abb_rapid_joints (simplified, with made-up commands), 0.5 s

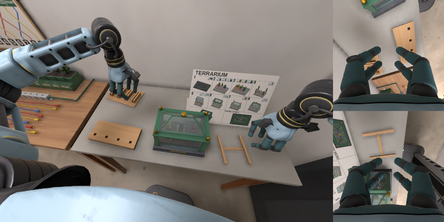R joints 103 72 -102 127 -87 88 47, 385 -258 220, 0 0 -100, -99 -12 -1, 24, tips 19 -20 131, 19 20 131, -19 20 131, -19 -19 131. L joints 97 65 -87 111 -83 98 -151, 441 274 274, 0 -1 -100, -96 29 0, 31, tips 18 23 131, 19 -24 132, -19 -23 131, -19 23 131. Torso joints 763. Base. Head 15 53. Camera 125 19 635, 58 15 -80, 26 -97 0
T_ROB_R: MoveAbsJ [103.3,72.0,-102.3,126.6,-86.8,87.5,47.4], v10, fine, tool0;
T_ROB_R: g_MoveTo 24.1;
T_ROB_R: Set_thumb [18.6,-20.4,130.7];
T_ROB_R: Set_index [18.6,19.9,130.9];
T_ROB_R: Set_middle [-18.6,20.1,131.0];
T_ROB_R: Set_ring [-18.6,-19.4,130.8];
T_ROB_L: MoveAbsJ [97.1,65.2,-86.8,110.7,-83.4,97.5,-150.9], v10, fine, tool0;
T_ROB_L: g_MoveTo 30.7;
T_ROB_L: Set_thumb [18.4,23.2,131.2];
T_ROB_L: Set_index [18.6,-23.8,131.6];
T_ROB_L: Set_middle [-18.6,-22.9,131.0];
T_ROB_L: Set_ring [-18.6,22.6,131.1];
Set_torso [763.2];
Set_base [0.0,0.0,0.0];
Set_head [14.8,53.0];

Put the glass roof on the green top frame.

T_ROB_R: MoveAbsJ [103.3,71.9,-102.3,126.6,-86.8,87.6,47.4], v10, fine, tool0;
T_ROB_R: g_MoveTo 24.8;
T_ROB_R: Set_thumb [18.6,-20.8,130.6];
T_ROB_R: Set_index [18.6,20.9,130.9];
T_ROB_R: Set_middle [-18.6,19.6,131.0];
T_ROB_R: Set_ring [-18.6,-19.4,130.5];
T_ROB_L: MoveAbsJ [96.2,70.9,-86.6,108.5,-85.0,98.1,-151.9], v100, fine, tool0;
T_ROB_L: g_MoveTo 30.6;
T_ROB_L: Set_thumb [18.4,23.5,131.2];
T_ROB_L: Set_index [18.6,-23.7,131.7];
T_ROB_L: Set_middle [-18.6,-23.2,130.8];
T_ROB_L: Set_ring [-18.6,22.7,131.1];
Set_base [0.2,0.1,0.0];
